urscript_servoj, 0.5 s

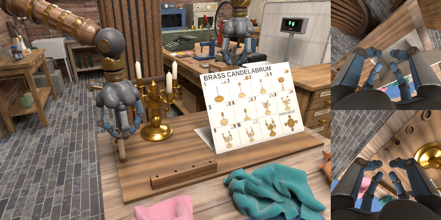R joints 42 83 -116 98 78 -65 -31, 655 -202 147, 0 0 -100, -4 100 0, 34, tips 0 -27 179, 27 0 179, 0 27 179, -27 0 179. L joints 69 101 -115 132 81 -64 -19, 485 335 285, 0 0 -100, -15 99 0, 40, tips 0 30 179, 30 0 179, 0 -30 179, -30 0 179. Torso joints 561. Base. Camera 1278 -249 515, -86 27 -44, 32 95 -4
servoj([0.7271, 1.4426, -2.0332, 1.7116, 1.3605, -1.1383, -0.5465]) # right
rq_move(210) # right
set_thumb([0.000, -0.027, 0.179]) # right
set_index([0.027, 0.000, 0.179]) # right
set_middle([0.000, 0.027, 0.179]) # right
set_ring([-0.027, 0.000, 0.179]) # right
servoj([1.2051, 1.7659, -2.0139, 2.3019, 1.4164, -1.1139, -0.3349]) # left
rq_move(203) # left
set_thumb([0.000, 0.030, 0.179]) # left
set_index([0.030, 0.000, 0.179]) # left
set_middle([0.000, -0.030, 0.179]) # left
set_ring([-0.030, 0.000, 0.179]) # left
set_torso([0.561])
set_base([0.000, 0.000, 0.0000])

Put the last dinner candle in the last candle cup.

servoj([0.7391, 1.4135, -2.0564, 1.7016, 1.3282, -1.1199, -0.5500]) # right
rq_move(211) # right
set_ring([-0.027, 0.000, 0.178]) # right
set_base([0.000, 0.000, -0.0001])
